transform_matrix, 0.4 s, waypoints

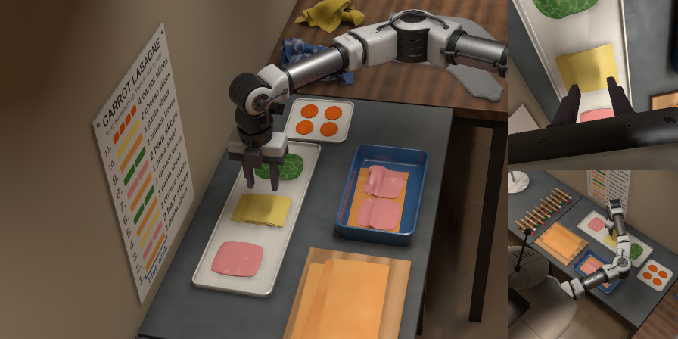R 834 103 885, -2 -2 -100, -100 0 2, 41. Base. Camera 403 1284 1980, 27 -72 -64, -96 -28 -9
matrix: 0.003 -1.000 -0.018 0.834 -1.000 -0.003 -0.019 0.103 0.019 0.018 -1.000 0.885; gripper: 0.041
base: 0.000 0.000 0.000

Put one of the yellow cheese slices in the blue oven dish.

matrix: 0.029 -0.999 -0.017 0.836 -0.999 -0.028 -0.020 0.105 0.019 0.017 -1.000 0.826
